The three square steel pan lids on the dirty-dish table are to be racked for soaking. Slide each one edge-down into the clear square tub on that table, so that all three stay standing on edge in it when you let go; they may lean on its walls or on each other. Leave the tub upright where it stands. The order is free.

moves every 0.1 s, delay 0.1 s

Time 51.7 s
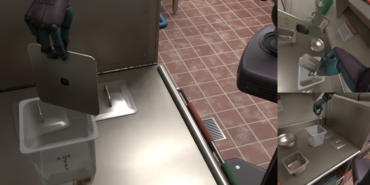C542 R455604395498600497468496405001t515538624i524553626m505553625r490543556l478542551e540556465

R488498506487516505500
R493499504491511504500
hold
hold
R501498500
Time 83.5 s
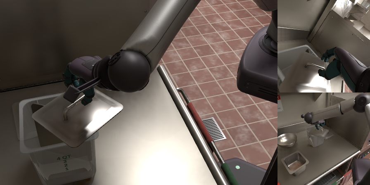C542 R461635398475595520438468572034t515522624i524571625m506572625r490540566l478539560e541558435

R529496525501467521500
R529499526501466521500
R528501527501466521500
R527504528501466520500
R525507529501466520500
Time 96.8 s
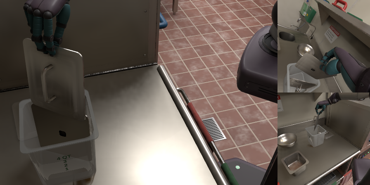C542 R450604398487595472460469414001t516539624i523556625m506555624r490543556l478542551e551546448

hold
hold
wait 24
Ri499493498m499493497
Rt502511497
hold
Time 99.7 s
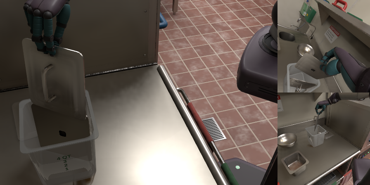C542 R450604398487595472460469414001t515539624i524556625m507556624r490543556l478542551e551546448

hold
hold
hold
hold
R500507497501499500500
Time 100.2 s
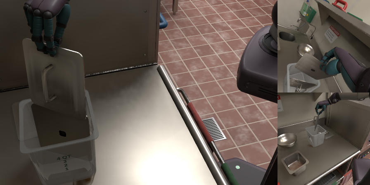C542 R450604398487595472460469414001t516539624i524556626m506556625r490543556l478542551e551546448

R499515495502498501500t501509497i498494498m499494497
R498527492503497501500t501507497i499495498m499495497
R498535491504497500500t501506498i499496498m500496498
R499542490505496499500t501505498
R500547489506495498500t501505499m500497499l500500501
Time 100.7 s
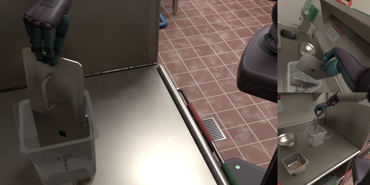C542 R449609397487596473462471412002t516539624i524556625m506555624r490543556l478542551e548549446

R500552488507494497500t501504499i499497499r500500501
R500555486508494497500l501500502
R500555486509494497500m500498499r500499502
R501553486508495498500l501499501
R501548488507496498500t500505499
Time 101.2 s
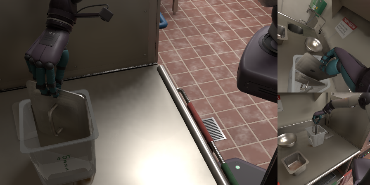C542 R448629392492598481467480408003t516538624i523556625m506555625r490543557l478542552e540557441

R501544489506497498500r500500501l500499501
R500537490
R500531490503499500500
R500524490i500498499
R501517492t500504498
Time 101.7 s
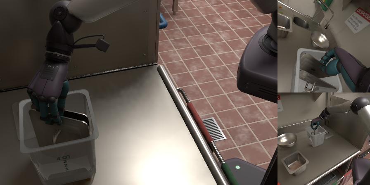C542 R448648387496599490471489405003t516538625i523556625m506556625r490542559l478540554e535566436

R501509494
hold
hold
hold
hold
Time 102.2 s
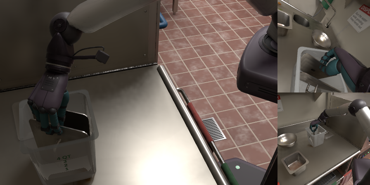C542 R448653385496599490471490405003t516537624i524556625m506555625r490542559l478540554e534568434

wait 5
R501499500t500503499i500499500m500499499
Rt500501500m500499500
Rt500499500i500501500m500501500
Rt500497500i500503500m500503500
Rt500495500i500506500m500507500
Rt500483500i500517500m500518500r500500502l500499502
Rt500483500i500517500m500517500l501498503
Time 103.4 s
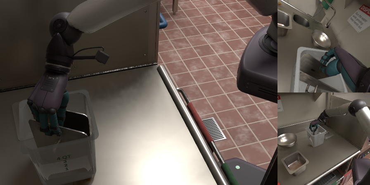C542 R447653385496599490471489405010t515534624i524559625m507559625r490542559l478540554e534568434

Rl501498503
Rr500500502l501499502
Rl500500502
Rr500500502
Rr500500502
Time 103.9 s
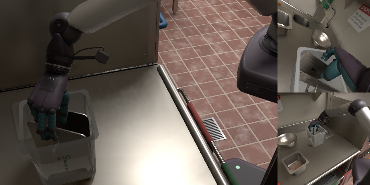C542 R447653385496599490471489405044t515517624i524576625m507576625r490542563l478538558e534568434

Rl500501501
R501497500r500500502
R501494499r500499501l501501501
R501489498r500499501
R501483498r500499501
R501475501500501500500
R499469508499503500500e506488506
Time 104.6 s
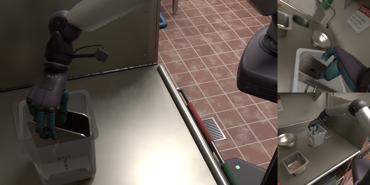C542 R447650384496599490471489405044t515517624i524576625m507576625r490541566l479539559e534568434

R495468521498508502500e508483513
R489471535496513503500
R483478549495520505500
R478484559494524506500
R475492564493527506500
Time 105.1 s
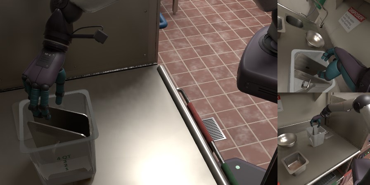C542 R444640392492599488461486409044t515517624i524576625m507576625r490540566l479539559e538561439

R475499565493529506500
R475510564492529506500
R476520562493529507500
R477529561493529507500
R478534559493529507500
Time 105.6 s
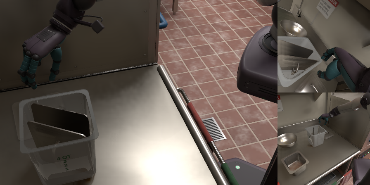C542 R434639414480597484435475428044t515517624i524576625m507576625r490540566l479539559e539557448

R479538554493528506500
R482541547494525506500
R487545534496520504500
R491548521497514503500
R493550510498509502500
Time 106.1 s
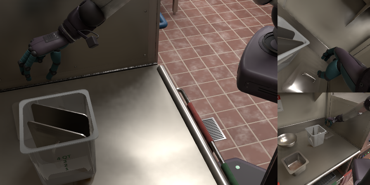C542 R424655436465593485416462461044t515517624i524576625m507576625r490540566l479539559e534563460

R495550504499507502500
R496546501
R497539499499504501500
R499526500
R500514500
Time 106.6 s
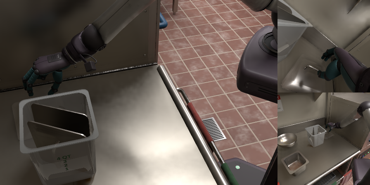C542 R422673438462592487413460470044t515517624i524576625m507576625r490540566l479539559e527574457

R501504500500501501500
hold
hold
hold
hold
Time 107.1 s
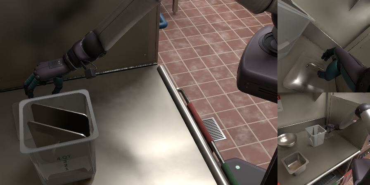C542 R421677438462591487413459471044t515517624i524576625m507576625r490540566l479539559e525577455

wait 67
R499505500t500504500i500497500m500497500
R496512499t500505500i500495500m500496500
R494520498m500496500
R492524498t500504500i500496500m500496500
R492524498t500504500i500496500m500496500
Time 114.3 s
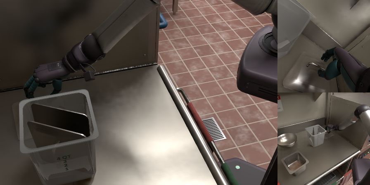C542 R420680438462591487413460471036t515521624i524572625m507572625r490540566l479539559e524580455

R493521498500499501500i500496500m500496500
R495515499t500504500i500496500m500496500
Rt499504500i500496500m500496500
R500503500t499504500i500496500m500496500
Rt500504500i500496500m500496500
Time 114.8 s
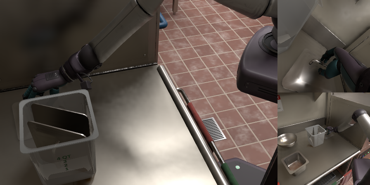C542 R417688437461591487414459471024t515527624i524565625m507566625r490540566l479539559e521588455

Rt500504500i500496500m500496500
Rt500504500i500496500m500496500
R501499500t500504500i500495500m500496500
Rt500504500i500495500m500496500
Rt500504500i500495500m500496500
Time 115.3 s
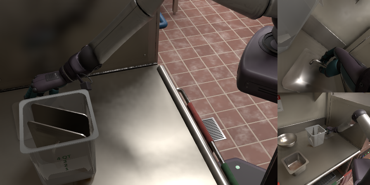C542 R417688437461591487414459471011t515533624i524559625m507560625r490540566l479539559e521588455

Rt500504500i500495500m500496500
Rt500504500i500495500m500496500
Rt500504500i500496500m500495500
R502497500t500501500i499498500m500497500
R502494500t500506498i498496498m499499499r500500499
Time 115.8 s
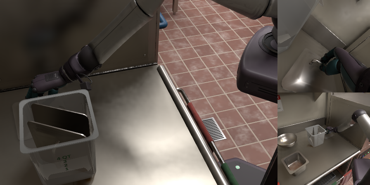C542 R417688437461591487414459470001t515538625i525553626m507554625r490540566l479539559e521588455

R502486500t501511496i498494497m499498498r500500497l500500497
R501475501t502515494i498493497m499496497
R501461501t502513495m500495497r500500497
R501450502500499500500i498493498r500500497l501500498
R500440502500498500500t502510497i498492497l501501498e516464516
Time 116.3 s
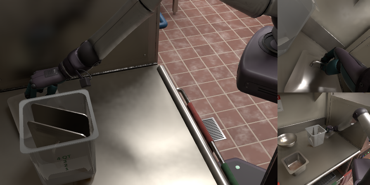C542 R417683437461591487414459471000t514542623i523552625m506552624r490540563l479539557e522584456

R500434504500497500500r500500497l501501498e517464521
R499431504500496500500l500500498e519465523
R499430505500495500500i499493497r500501497l500500498e520467518
R500430505500495500500
R503432503500494500500r500501498l500501498
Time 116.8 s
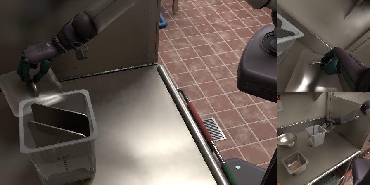C542 R416659438462591485415459467000t514541623i523551625m506552624r490540559l479540553e529570463

R512442496500492500500
R523454487500489499500
R536469476500486499500t503511496r499501499l500501499
R546480468500483500500
R552488462500482500500
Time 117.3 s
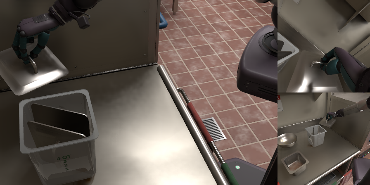C542 R421638435464591481419459457000t514542623i524550625m506552624r490542557l478541551e537558461

R555492460500481500500
R556496459500481500500e520482502
R557499459500481500500
R556503459500481500500
R553507460500481500500
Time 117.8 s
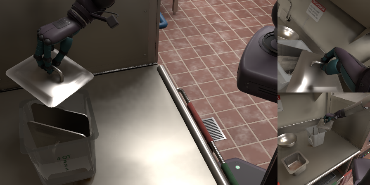C542 R441635420469591473432459439000t515542623i524551625m506552624r490542556l478542551e546550462

R545514463500483499500
R535519469500485499500
R523520478
R513519487499494500500
R507512494
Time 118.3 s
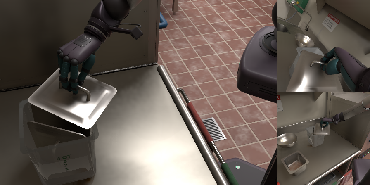C542 R457641406476592468446460426000t515542623i524551625m506552624r490542556l478542551e548548461

hold
R503501500500499500500
hold
Rm499496498r500501499
hold
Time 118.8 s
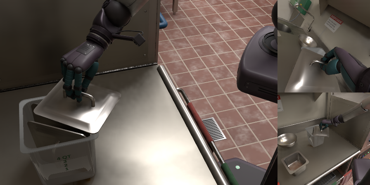C542 R458644404477591466448459425000t515542623i524550625m506552624r490542556l478542551e546550461

hold
hold
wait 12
Rt503509497m500495498
hold
hold
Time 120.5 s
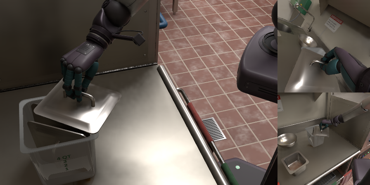C542 R458644404477591466448459425000t515542623i524550625m506551624r490543556l478542551e546550461

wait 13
Rt502509497m500495497
hold
hold
Ri498494498m500497499
hold
hold
hold
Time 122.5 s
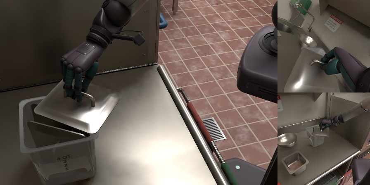C542 R458644404477591466448459425000t515542623i524550625m506551624r490543556l478542551e546550461

Rt501510497
hold
Rm499496498
Ri498493497
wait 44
R501499500i499495498
Rt501504498i499498499m500498499
Rt500499500i500501500m500501500
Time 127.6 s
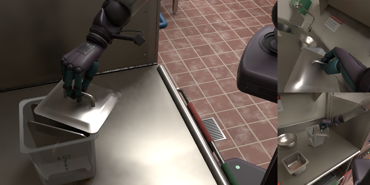C542 R458644404477591466448459425000t514542624i523550625m506551624r490543556l478542551e546550461

Rt500497500i500502500m500503500
Rt500496500i500504500m500505500
Rt500487500i500514500m500514500r500499502l500499501
Rt501481500i500515501m500518501r500498506l501498505
Rt501486500i500515500r500499504l500499504
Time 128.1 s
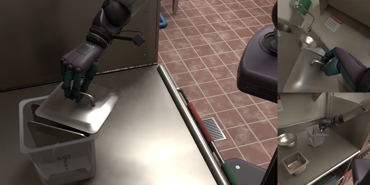C542 R458644404477591466448459425006t514536624i524556625m506558624r490542556l478542551e546550461

Rr500498504l501498504
Rt500498501m501502500r500499505l501498503
Rt500498501l501499503
hold
Rr500500502l500500501
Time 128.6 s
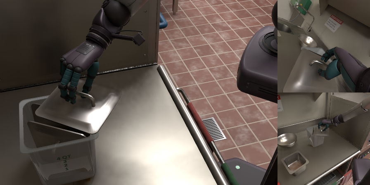C542 R458644404477591466448459425033t515523624i524571625m506572625r490540564l479539558e546550461

R502496501l500500501
R503492502t500497500l500500501
R505484504500501501500
R507475506t500499500
R512473505499505504500t500501500
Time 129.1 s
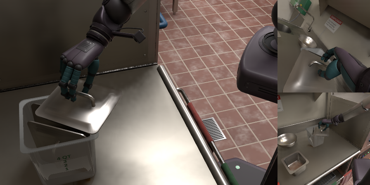C542 R459641405477591467448459425036t515521624i524571625m507572625r490540566l479539559e547549461

R517476502498509506500
R523484499497514509500
R526491497496517511500
R529496495496518512500
R530499494497520512500
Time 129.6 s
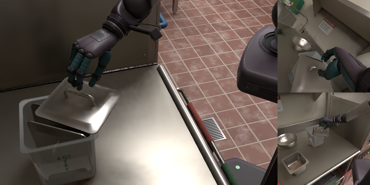C542 R465634404463587467442451435034t515522624i524571625m507572625r490540566l479539559e557542462

R529499495497521513500
R529499496497523514500
R528499495496523514500
R527501494497523514500
R525503491497523514500
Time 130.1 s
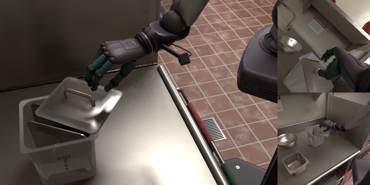C542 R475633401441577476437437454034t515522624i524571625m507572625r490540566l479539559e565537451

R524506489497523514500
R524507487497523514500
R524508485496523514500
R524508484496523514500
R523509484496523514500
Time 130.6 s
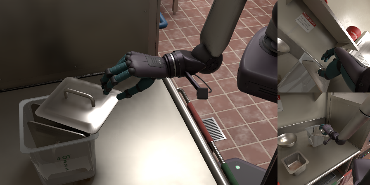C542 R482634397425565490439425474034t515522624i524571625m507572625r490540566l479539559e563541437

R522510484496523514500
R518513486496522515500
R514517489496522515500
R508522493496522514500
R504525496496522514500e486551450
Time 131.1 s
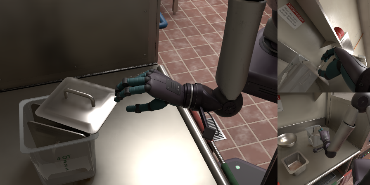C542 R489639392414548514451413497034t515522624i524571625m507572625r490540566l479539559e555553419

R500527498496521513500e494551450
R497526500497518512500e501547454
R494524502498514509500e505540462
R493518503499509506500e505529473
R495510503499505504500e504517484
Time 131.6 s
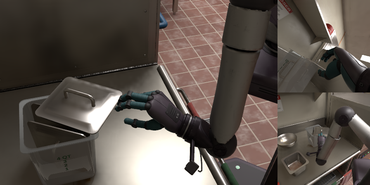C542 R488648392413536533466407511034t515522624i524571625m507572625r490540566l479539559e552571402

hold
hold
R500500501
hold
hold
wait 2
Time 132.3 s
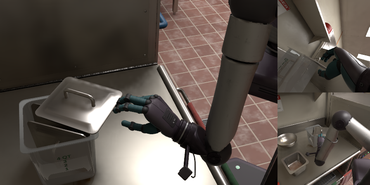C542 R487650393413534536468406513034t515522624i524571625m507572625r490540566l479539559e553575398

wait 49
R496499503t500505500i500496500m500495500e501500499
R490499506e503500497
R484499508t500505500m500495500e504501496
R481500510500501500500t500504500i500496500m500495500e502502497
R480500510t500504500m500495500
R482499509t500504500i500496500m500495500
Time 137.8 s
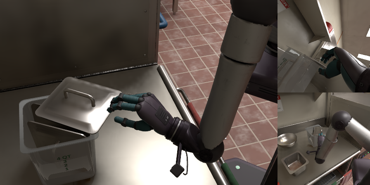C542 R482650395413534536468406513022t515528624i524565625m507564625r490540566l479539559e554575397

R487499507t500504500i500496500m500495500
R492499505t500504500i500496500m500495500
Rt500504500i500496500m500495500
Rt500504500i500496500m500495500
Rt500504500i500496500m499500500
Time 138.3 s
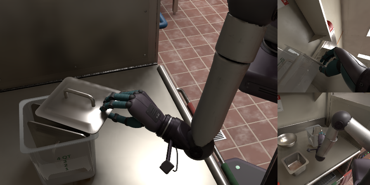C542 R477650397413534537469406513009t515534624i524559625m507557625r490540566l479539559e553576398

Rt500504500i500496500m500501500
R500498501t500505500i500496500
R499494501t500503499i500499499m500497499
R497485502501500502500t500510497i499496498m499494498r500501498l500501499
R495475503502500504500t501517493i498493497m499491496r500500497l501500497
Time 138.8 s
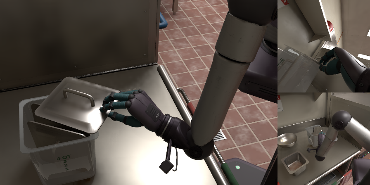C542 R477650397413534536468406513005t515537625i524557625m506557625r490540566l479539559e553576398

R492464505502500506500t502518492i498492497r500500497l501501497
R489456506502500506500t502518493i498491497m500492496r500500497
R485449508501499504500t502516494r500500497l500500498
R483445509500498501500i498490496r500500497l500500498
R483444510498495495500t501515494r500500497l500500498
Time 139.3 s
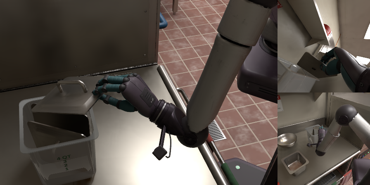C542 R473635399411528537474404510001t516540623i523557625m507555625r490540561l479540555e555569402

R484446509496493489500
R486451509495489484500m499491495r500501497l500501498
R487456507495487482500
R489465506497484483500
R490473503499481484500t502513495m499489494r500501499l500501499
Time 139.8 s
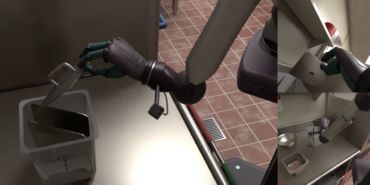C542 R466617401414544525457410512001t515541623i523557625m507557626r490541558l478541552e563549417

R491480502500479485500
R490483501500478485500
R490484502500478486500r499501499
R490484502500478486500
R490485502500478486500
